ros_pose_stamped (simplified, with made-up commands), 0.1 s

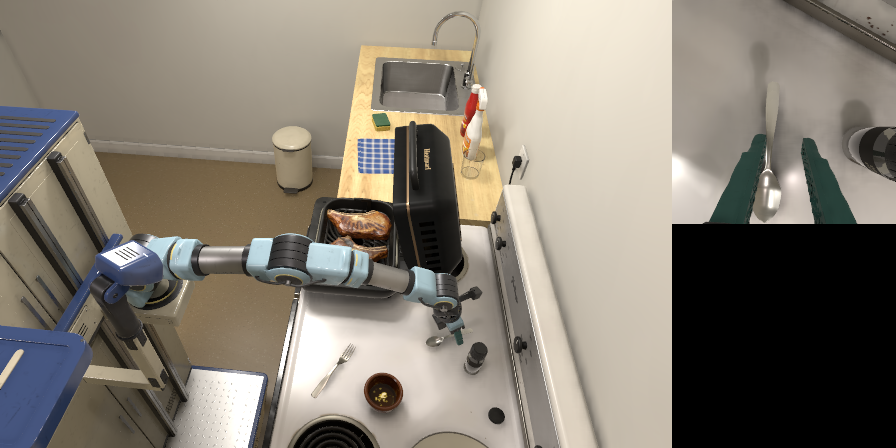R 176 -943 39, 13 -31 -94, -91 -41 1, 33. Camera -516 -683 1144, 70 7 -71, 11 -99 0
pose: {position: {x: 0.1763, y: -0.9432, z: 0.0391}, orientation: {x: 0.829, y: -0.532, z: 0.142, w: 0.097}}
gripper: {position: 0.0335}

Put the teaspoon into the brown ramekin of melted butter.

pose: {position: {x: 0.1792, y: -0.9417, z: 0.0358}, orientation: {x: 0.829, y: -0.532, z: 0.142, w: 0.097}}
gripper: {position: 0.0245}
